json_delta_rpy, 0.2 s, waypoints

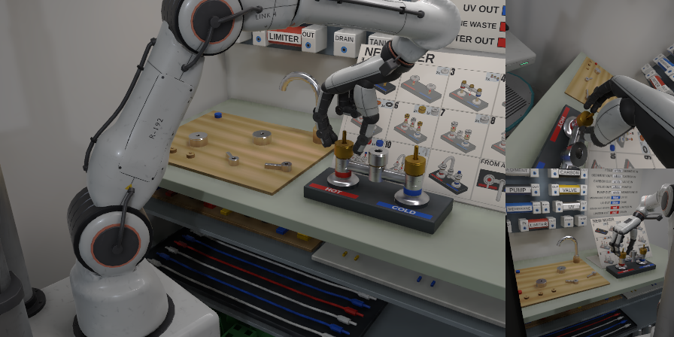R 569 -50 126, -1 7 -100, -15 99 7, 44, tips 21 34 177, 34 99 178, 9 100 178, -14 57 94, -30 55 85. Base. Camera -274 -738 587, 59 68 -43, 74 -67 -4

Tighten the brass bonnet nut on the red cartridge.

{"arm": {"position": {"x": 0.4, "y": 0.5, "z": -1.2}, "rotation": {"roll": -0.2, "pitch": 0.2, "yaw": -0.3}, "grip": 0.33, "thumb": {"thumb_x": -0.4, "thumb_y": -0.4, "thumb_z": 0.2}, "index": {"index_x": 0.0, "index_y": 0.4, "index_z": 0.0}, "middle": {"middle_x": 0.0, "middle_y": -0.8, "middle_z": -0.1}, "ring": {"ring_x": -0.2, "ring_y": 0.6, "ring_z": -0.4}, "little": {"little_x": -0.5, "little_y": 0.7, "little_z": -0.7}}, "base": {"forward": 0.1, "left": -0.3, "turn_left": 0.0}}
